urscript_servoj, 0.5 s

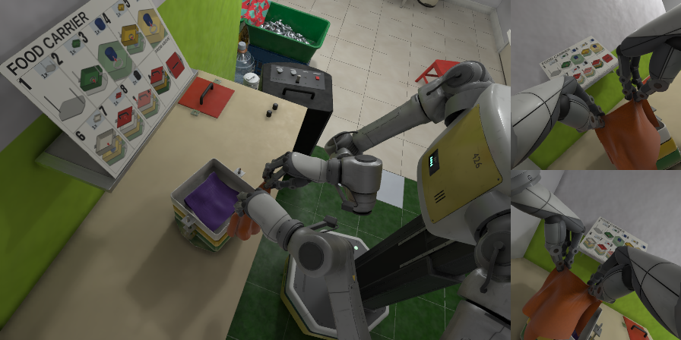R joints 34 1 -61 118 -38 -99 63, 532 88 1158, 58 10 -81, 82 -6 58, 0, tips 18 44 134, 25 56 136, 6 60 134, -11 51 131. L joints 25 59 -35 138 26 -51 48, 572 169 1158, 36 -31 -88, -77 44 -47, 1, tips 16 -38 136, 25 -53 135, 7 -58 137, -11 -51 132. Torso joints 861. Base. Camera 580 499 1817, 0 -56 -83, -97 -20 14
servoj([0.5984, 0.0121, -1.0733, 2.0642, -0.6555, -1.7356, 1.0981]) # right
rq_move(255) # right
set_thumb([0.018, 0.044, 0.134]) # right
set_index([0.025, 0.056, 0.136]) # right
set_middle([0.006, 0.060, 0.134]) # right
set_ring([-0.011, 0.051, 0.131]) # right
servoj([0.4362, 1.0359, -0.6063, 2.4099, 0.4595, -0.8869, 0.8410]) # left
rq_move(253) # left
set_thumb([0.016, -0.038, 0.136]) # left
set_index([0.025, -0.053, 0.135]) # left
set_middle([0.007, -0.058, 0.137]) # left
set_ring([-0.011, -0.051, 0.132]) # left
set_torso([0.861])
set_base([0.000, 0.000, 0.0000])

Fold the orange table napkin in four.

servoj([0.6392, 0.1672, -0.8629, 2.1204, -0.4348, -1.6731, 1.0334]) # right
set_thumb([0.019, 0.059, 0.128]) # right
set_index([0.022, 0.041, 0.130]) # right
set_middle([0.006, 0.059, 0.133]) # right
set_ring([-0.011, 0.052, 0.132]) # right
servoj([0.6920, 0.8152, -0.7299, 2.2233, 0.4409, -1.0069, 0.8477]) # left
rq_move(255) # left
set_thumb([0.019, -0.058, 0.130]) # left
set_index([0.023, -0.045, 0.132]) # left
set_middle([0.007, -0.052, 0.134]) # left
set_ring([-0.011, -0.052, 0.131]) # left
set_base([0.000, 0.000, 0.0004])
